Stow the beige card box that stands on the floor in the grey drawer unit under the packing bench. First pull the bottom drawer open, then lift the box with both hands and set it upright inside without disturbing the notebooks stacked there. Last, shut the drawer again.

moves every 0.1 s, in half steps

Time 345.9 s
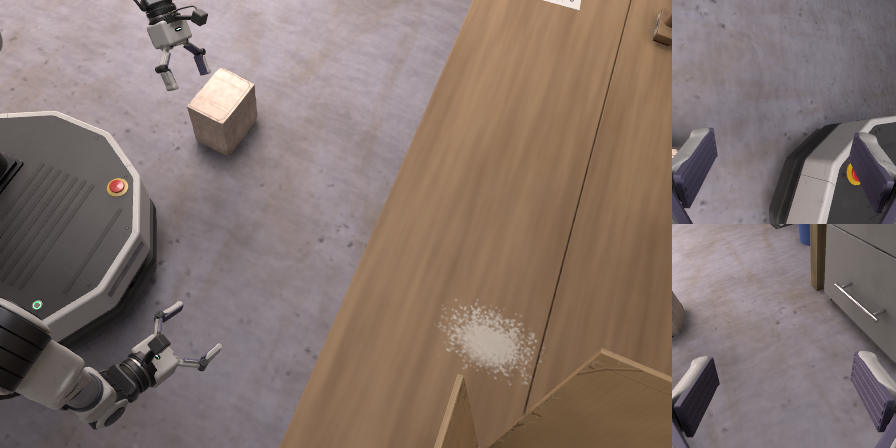C564 R461766324562537569572509431096e418668291 L444752455535571439450459424096e393657533

R498498499500500500460 L498496499500500500460
R494496504500498500460 L505490503498504495460
R489492508500494500460 L515480505496510489460
R484488514500490500462 L528470507492518485460
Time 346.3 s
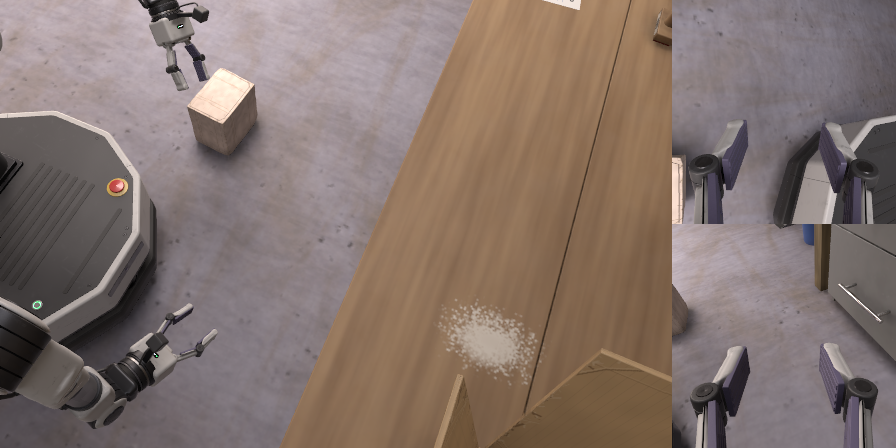C564 R460765325560537571574509433049e419667291 L446749456535569436445459427050e396654533

R478484518498486499500 L535460506489526481500
R473482522498484499500 L538454499488530480500
R470478525498482499500 L540452491488534480500
R466478528500480500500 L542454483487534482500e637438455
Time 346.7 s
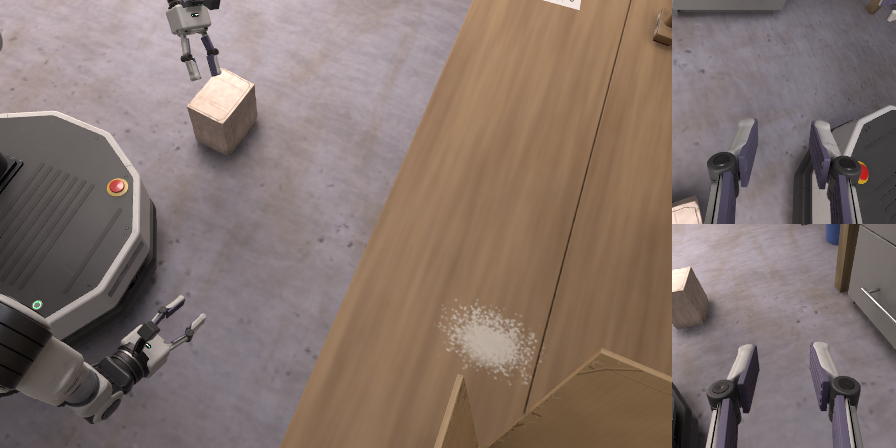C564 R454761330552538576580508441040e420663291 L454741455528559424426462444040e417642531

R464476527498478499500 L545456478486536484500e641444438
R463478529498478499500 L552460468487536482500
R464476527498478499500 L559466458489534481500
R464476527500480500500 L567474446494532477500
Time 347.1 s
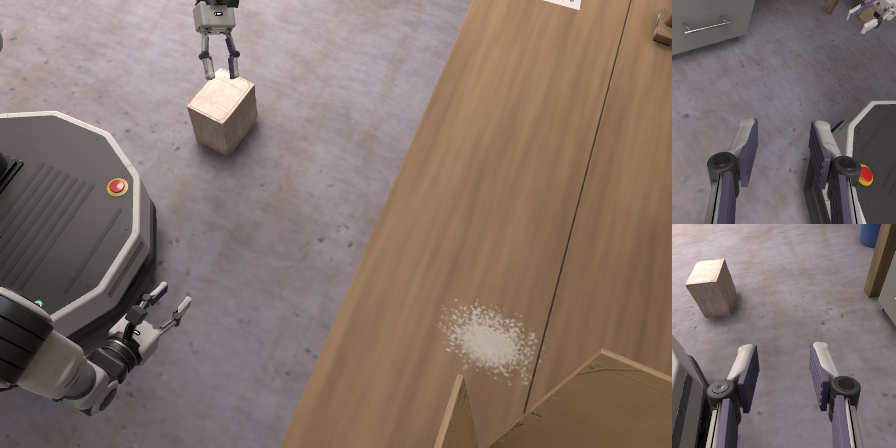C564 R447757335541539582588507453040e422658291 L465735448515550415411468466040e445632517

R464476527500480500500 L573482434496530473500
R464476527498478499500 L578492425497528470500
R464476527498478499500 L582502418501524467500
R466478528498478499500 L581508415505520464500
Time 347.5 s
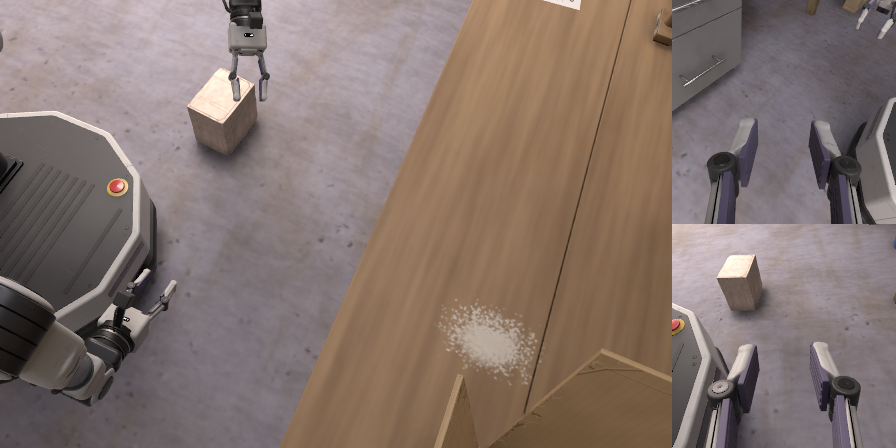C564 R440753340530540587594506465040e424653293 L480734433508547412402487484040e467630491

R463478529500478500500 L578510416507516463500
R466478528500480500500 L574512419508512462500
R468478524498482499500 L568514422511510461500
R470480523499482497500 L566514421511508461500
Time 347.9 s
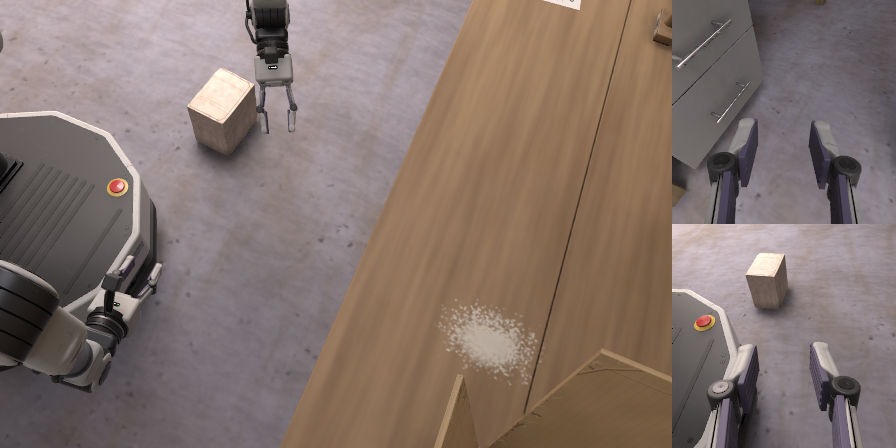C564 R434748346518542589597505478040e426648295 L495737417511549414401513495040e477632468

R471482521501482498500 L566514421513506460500
R472484520500484500500 L564512422513504460500
R475484519500486500500 L560510425515504461500
R477486515498486499500 L557510426515504461500
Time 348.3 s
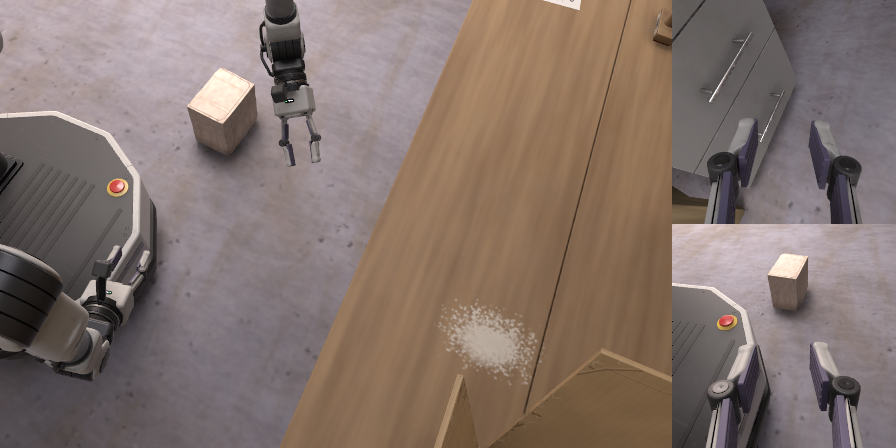C564 R429745350509542590599505488040e428645298 L507740401520552417408538502040e481634449

R479488514500488500500 L556508428517504462500
R481488511500488500500 L556504428519502462500
R483490512500490500500 L554502429519500462500
R487492507 L552500428521500463500
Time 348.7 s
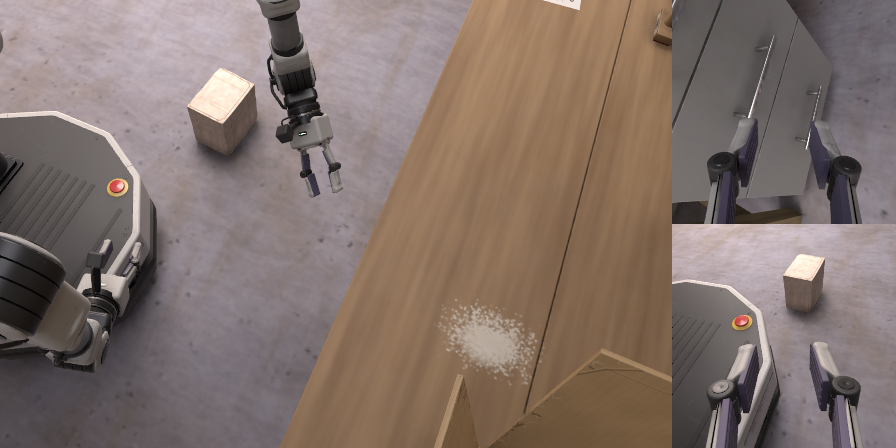C564 R425744352502542591600505495040e429642301 L519741386532555423421560510040e480635433

R494496504 L550496427521500463500
L547492429521500468500
L539490435520500470500
L532490445517500475500
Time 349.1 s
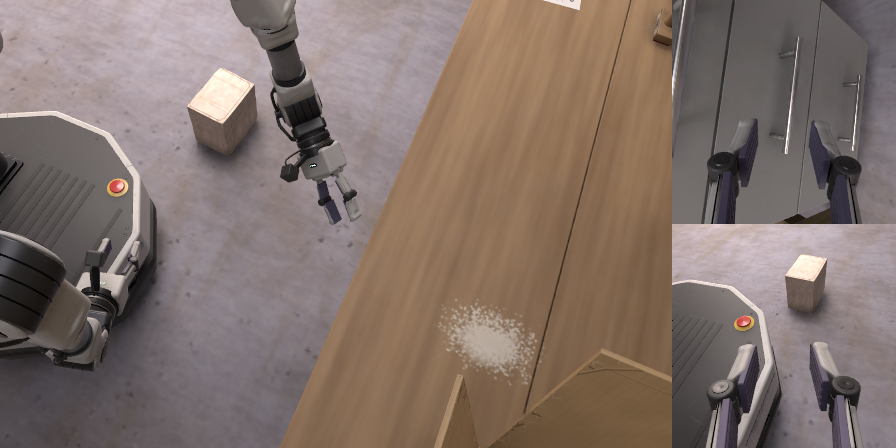C564 R425743352502542591600505496040e429642301 L527740372543557429435574520040e478635419

L526488453515498479500
L518490469512498486500
L509492487
hold
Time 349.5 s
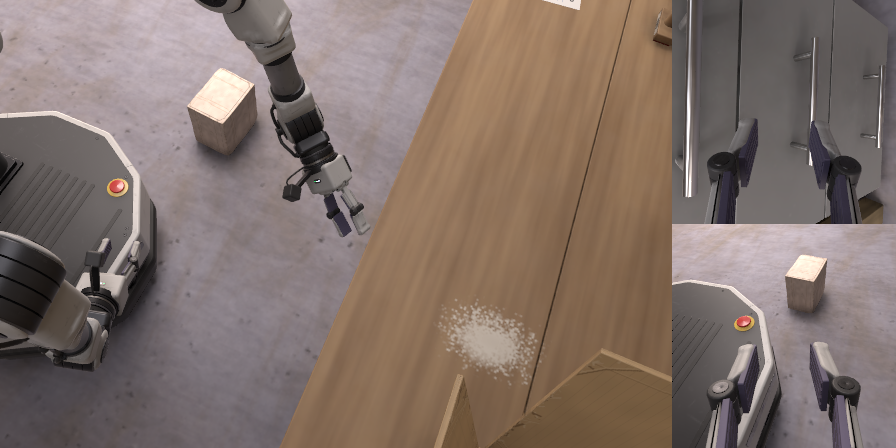C564 R425743352502542591600505496040e429642301 L530739366548557433441577524040e476635412

L499498502
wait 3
R497498501
L497496501
hold
hold
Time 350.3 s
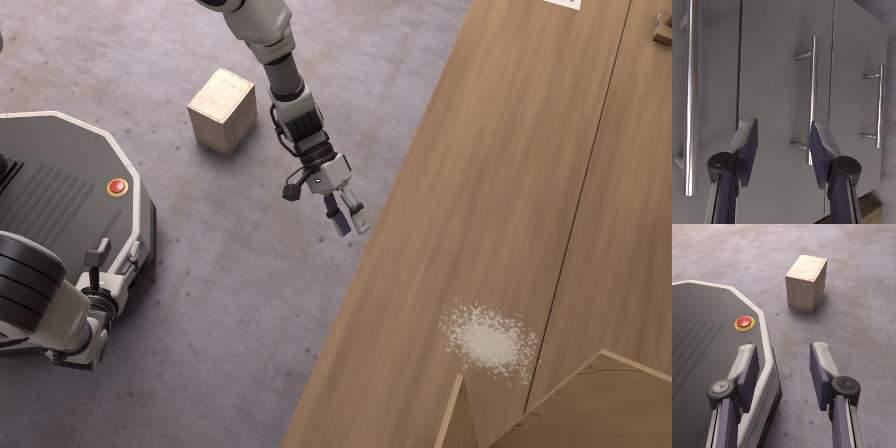C564 R425743352502542591600505495040e429642301 L530739366548557433441577524040e476634412

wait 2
R500504500 L499504502
R500512500e500516500 L499512502e500518500
R499522502e500526500 L497522501e500530500
R497532501e500536500 L498532499e498538499
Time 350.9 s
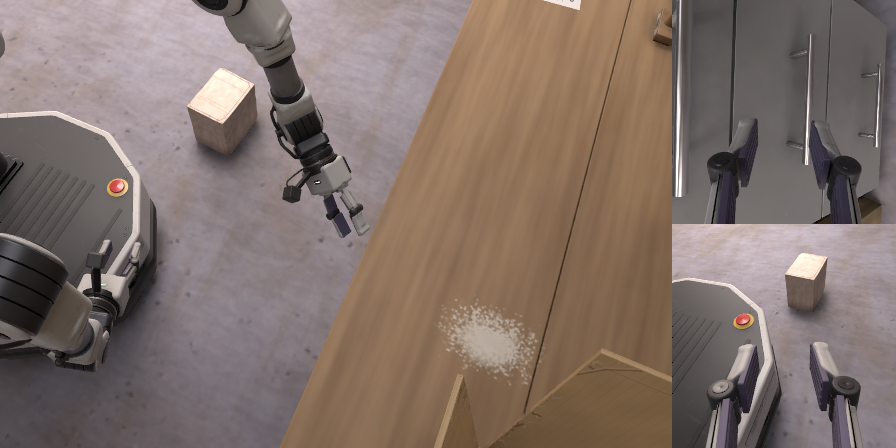C564 R425746352502542591600505496040e429645301 L530741366548557433441577524040e476637412

R498540499e498544499 L498540499e498546499
R498550499e498554499 L498550499e498556499
R500550500e498554499 L500550500e498556499
R499544502e500548500 L500544500e500550500
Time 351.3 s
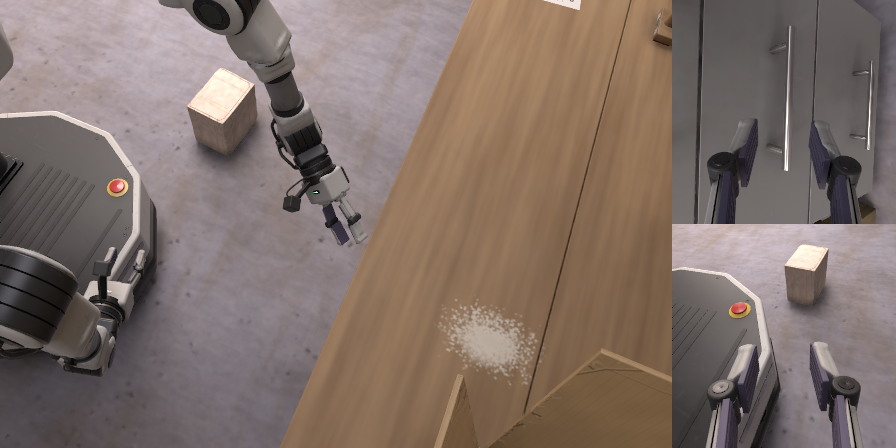C564 R425755352502542591600505496040e429654301 L530751366548557433441577524040e476647412

R500542500e500546500 L499540502e500548500
R498542499e500546500 L497540501e500548500
R498546499e500550500 L498544499e500550500
R500548500e500552500 L498546499e498554499
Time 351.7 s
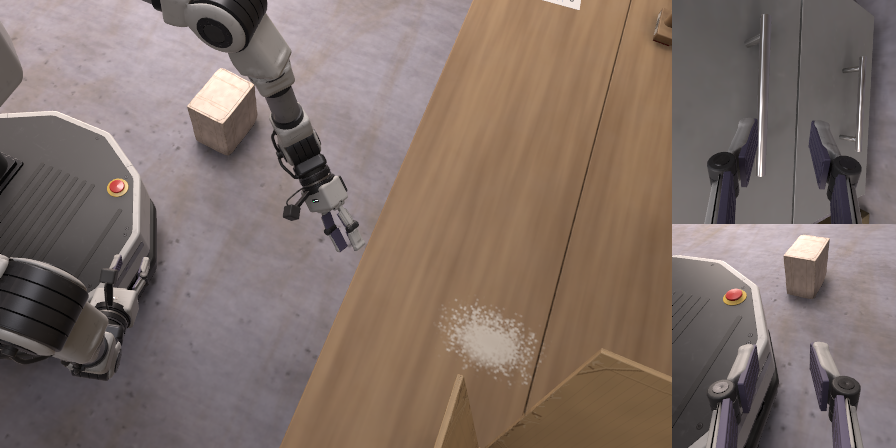C564 R425764352502542591600505496040e429663301 L530760366548557433441577524040e476656412

R499546502e500550500 L500544500e500550500
R497544501e500548500 L500544500e500552500
R498546499e500550500 L500546500e500552500
R500546500e500550500 L497546501e500552500
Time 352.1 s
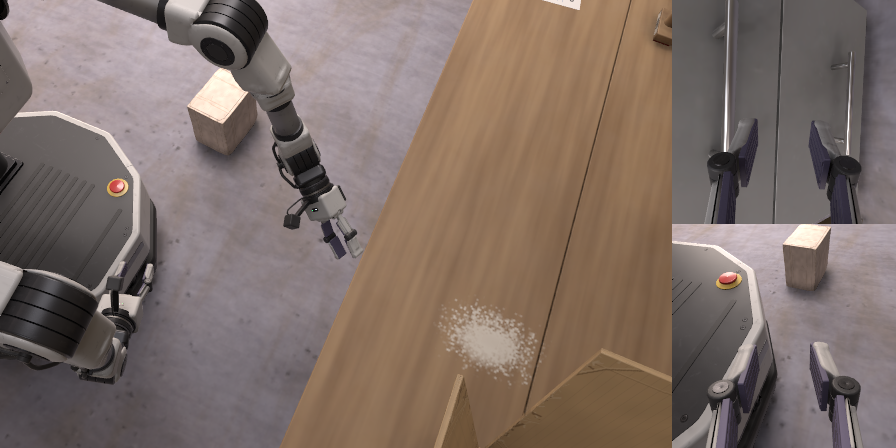C564 R425774352502542591600505495040e429673301 L531769366548557433441577524040e476665412

R500548500e500552500 L497546501e500554500
R500550500e500554500 L498548499e498556499
R498550499e498554499 L498550499e498556499
R498546499e500550500 L498546499e498552499
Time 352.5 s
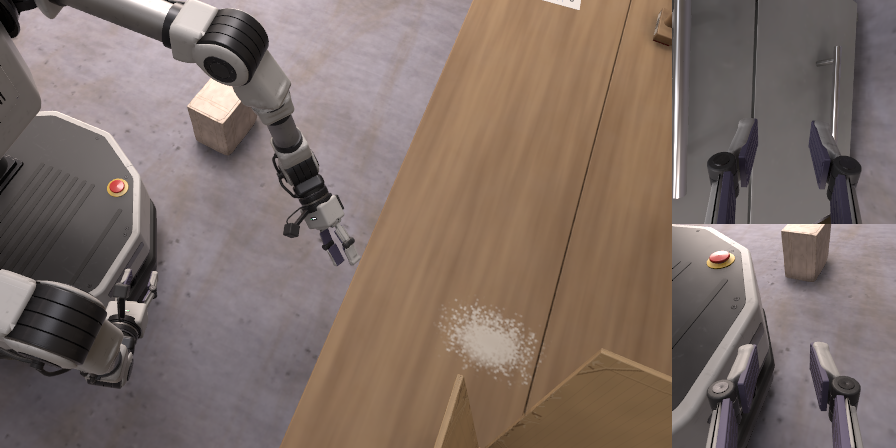C564 R425784352502542591600505496040e429683301 L530780366548557433441577524040e476676412

R500542500e500546500 L500540500e500548500
R499546502e500550500 L500544500e500550500
R499548502e500552500 L499548502e500554500
R500546500e500550500 L499546502e500552500
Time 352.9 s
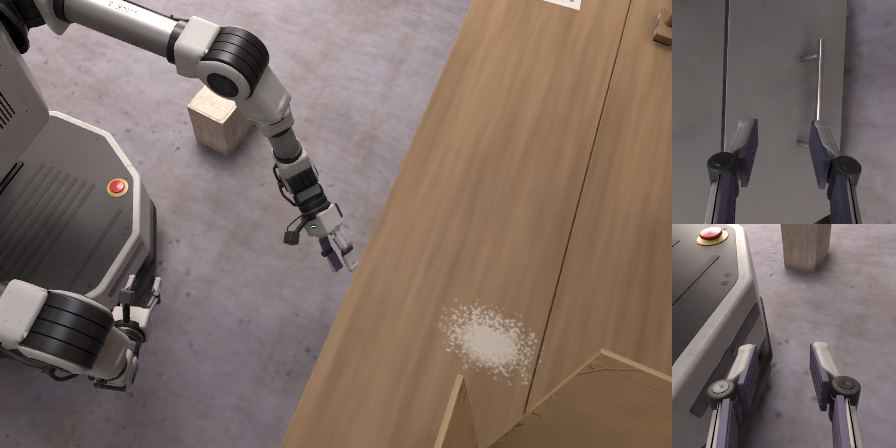C564 R425793352502542591600505496040e429692301 L530789366548557433441577524040e476685412

R500544500e500548500 L500544500e500550500
R498546499e500550500 L498546499e498552499
R498546499e500550500 L498546499e498552499
R500542500e500546500 L498540499e500546500
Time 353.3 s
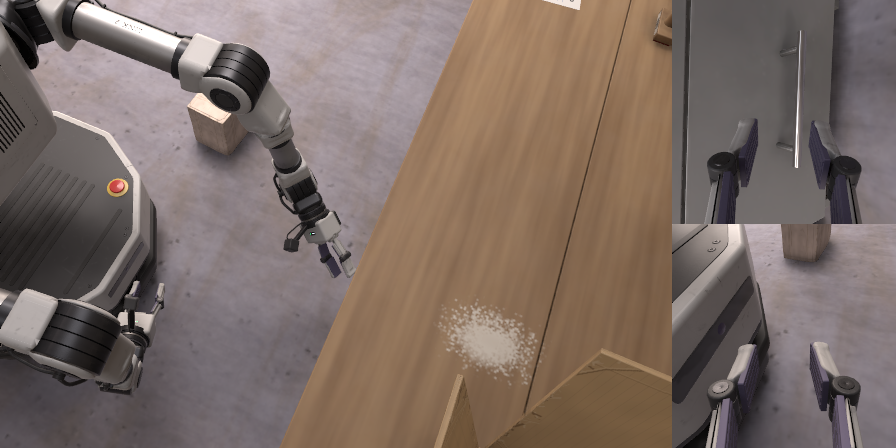C564 R425803352502542591600505496040e429702301 L530799366548557433441577524040e476694412

R500532500e502536501 L500528500e500536500
R499520502 L499520502
R500510500 L499510502
hold
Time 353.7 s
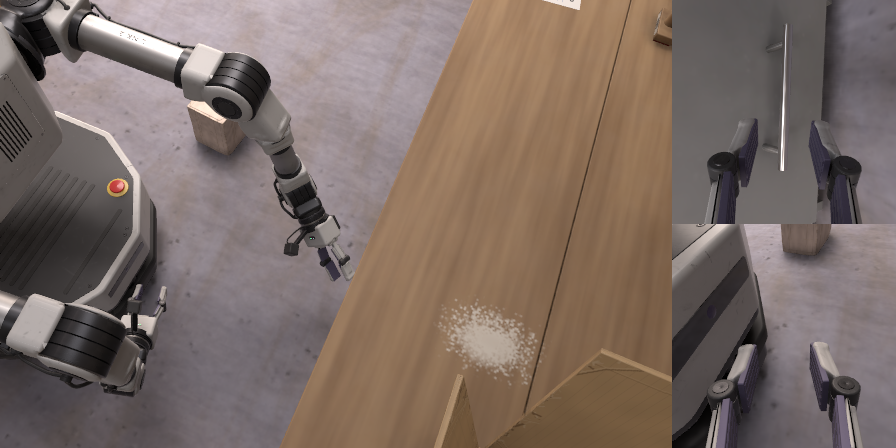C564 R425807352502542591600505495040e429706301 L530803366548557433441577524040e476699412

hold
hold
hold
L510514485
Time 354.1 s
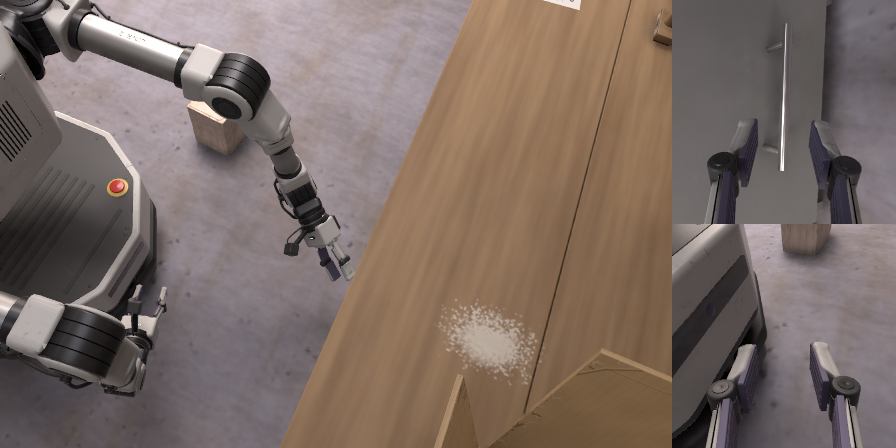C564 R425808352502542591600505496040e429706301 L531803366548557433441577524040e476699412

L524530470
L534542459
L537542458
L532538458
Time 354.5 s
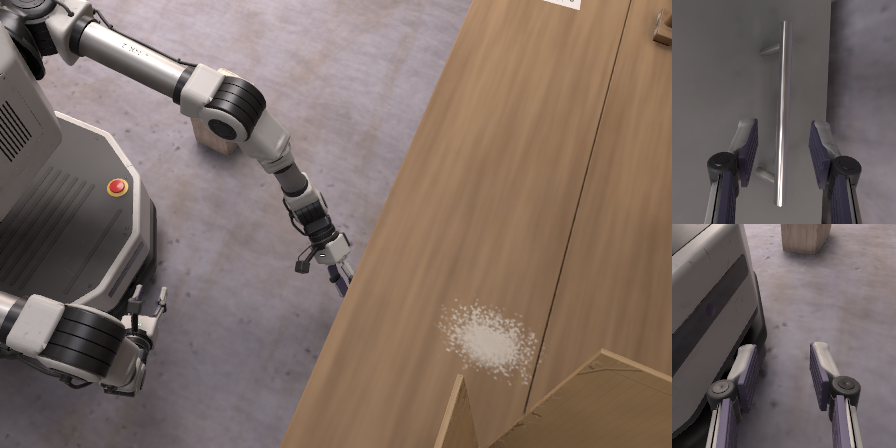C564 R425808352502542591600505495040e429706301 L537812358547557433441577524040e474711409

L529534461
L525528468
L519522476
L509510487
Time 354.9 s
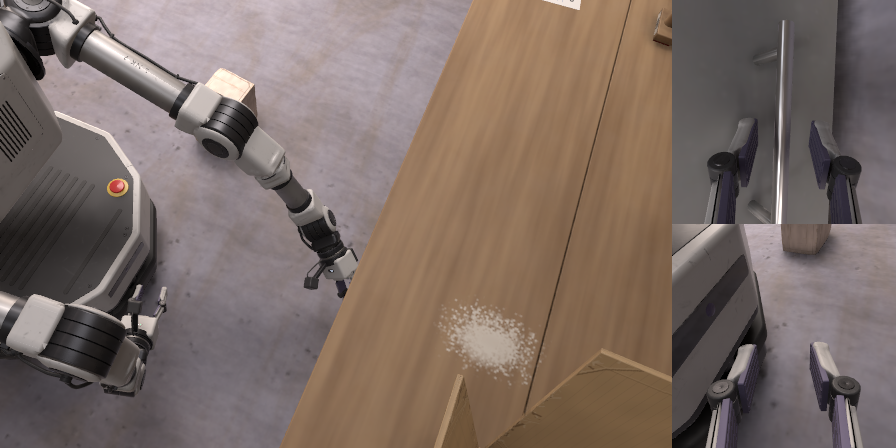C564 R425808352502542591600505495040e429706301 L542817352547557433441577524040e470725408

L503502495
hold
hold
hold
L497496501500500500460
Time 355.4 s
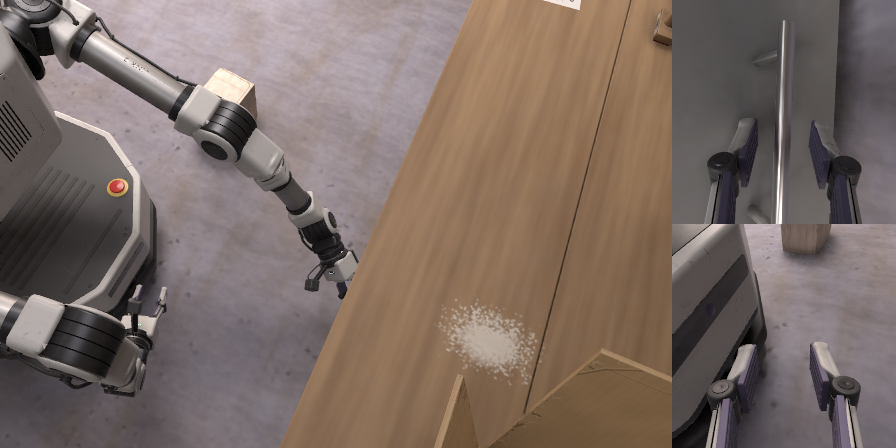C564 R425808352502542591600505495040e429706301 L542817352548557433441577524040e469726408

hold
hold
hold
hold
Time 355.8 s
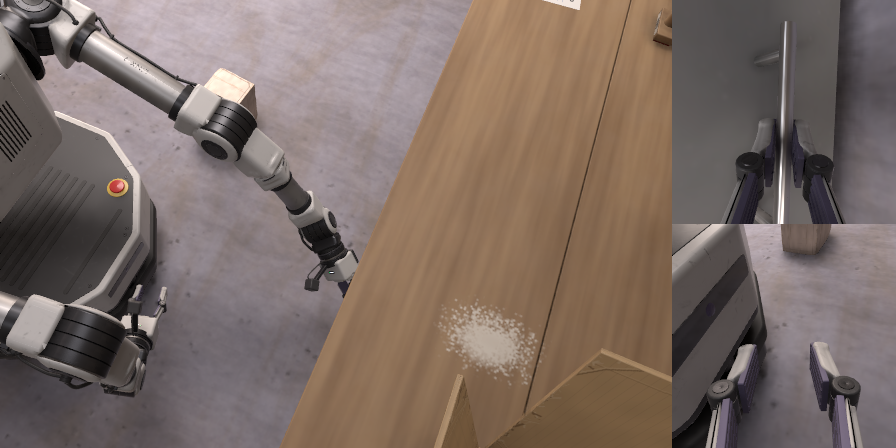C564 R425808352502542591600505495040e429706301 L542817352548557433441577524011e469726408

hold
L491500504
L479498510
L461498516
L441498524
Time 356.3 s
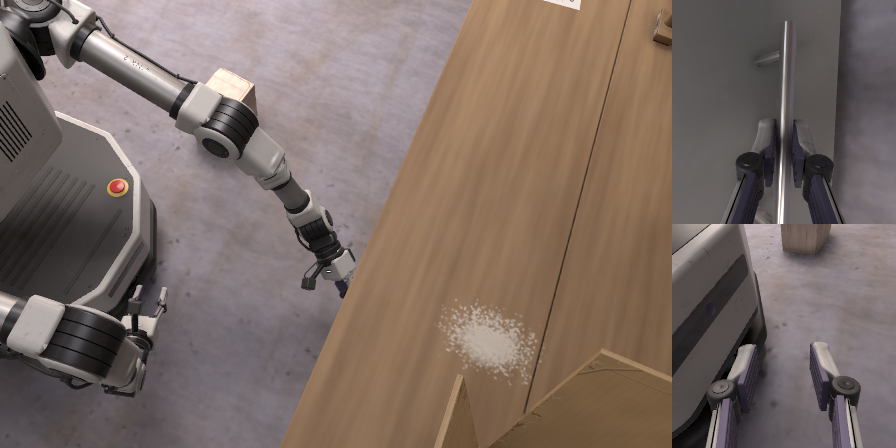C564 R425808352502542591600505495040e429707301 L539817353549557433442578524011e470722407

L424498531
L413498535
L404498539
L399500541
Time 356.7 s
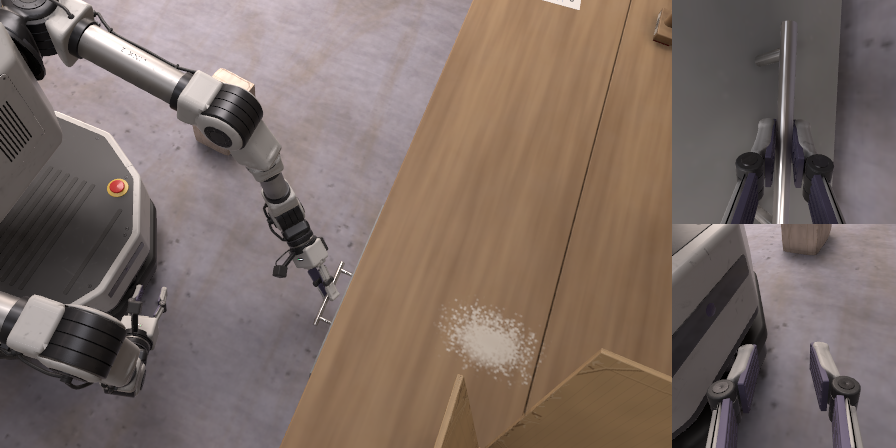C564 R425808352502542591600505496040e429707301 L522817360548557433442578523011e472711406

L399500541
L399500541
L399500541502500501500
L396500542
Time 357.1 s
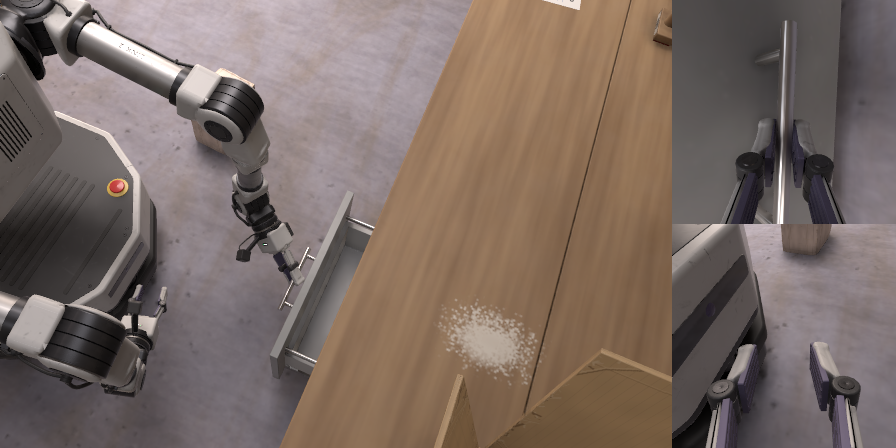C564 R425808352502542591600505496040e429707301 L502817368548557433442578524011e473707406

L396500542
L402500540
L408500537
L415500536
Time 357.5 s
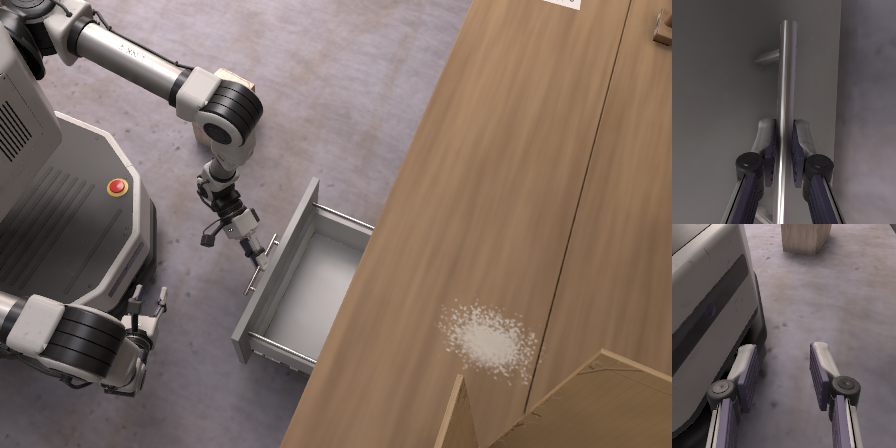C564 R425808352502542591600505496040e429707301 L482817377549557433442578524011e472710406

L419500531
L428500529
L436500526
L446500522
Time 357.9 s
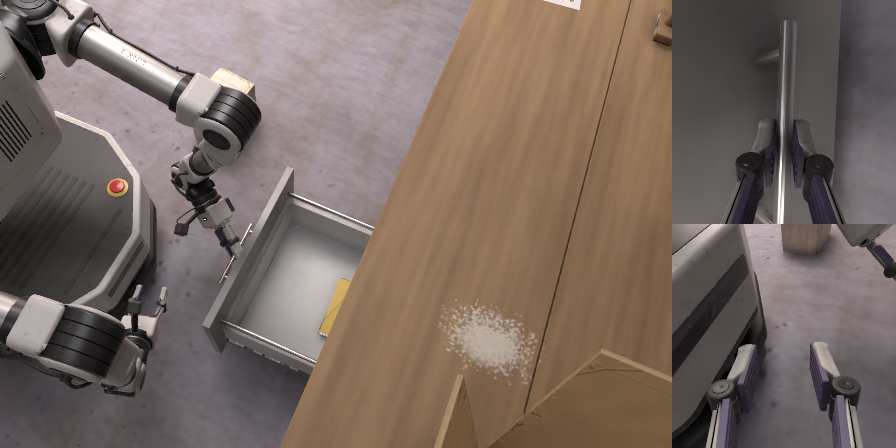C564 R425808352502542591600505496040e429707301 L467817383549557433442578524011e471715406

L454500520
L461500516
L472500511
L486500506
